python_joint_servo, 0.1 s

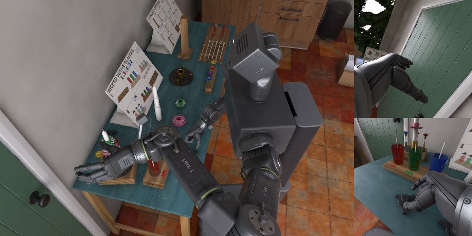R joints -45 34 -11 121 26 -20 37, 254 -162 849, 6 58 -81, 100 -10 0, 23, tips 13 15 105, 13 64 105, 5 37 62, -8 34 55, -18 33 50. L joints -29 124 53 130 38 -77 165, 540 234 1450, 91 -33 -26, -39 -90 -21, 81, tips 13 10 103, 18 -89 104, 3 -89 105, -11 -90 102, -24 -88 86. Torso joints 856. Base. Camera 301 610 2066, 1 -62 -78, -100 4 -5
right.servo_j([-0.784, 0.600, -0.198, 2.115, 0.460, -0.342, 0.650])
right.gripper.move(0.023)
right.move_thumb(0.013, 0.015, 0.105)
right.move_index(0.013, 0.064, 0.105)
right.move_middle(0.005, 0.037, 0.062)
right.move_ring(-0.008, 0.034, 0.055)
right.move_little(-0.018, 0.033, 0.050)
left.servo_j([-0.503, 2.163, 0.919, 2.261, 0.656, -1.337, 2.885])
left.gripper.move(0.081)
left.move_thumb(0.013, 0.010, 0.103)
left.move_index(0.018, -0.089, 0.104)
left.move_middle(0.003, -0.089, 0.105)
left.move_ring(-0.011, -0.090, 0.102)
left.move_little(-0.024, -0.088, 0.086)
torso.move(0.856)
base.move(0.000, 0.000, 0.000)

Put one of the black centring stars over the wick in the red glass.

right.servo_j([-0.743, 0.573, -0.236, 2.056, 0.449, -0.323, 0.634])
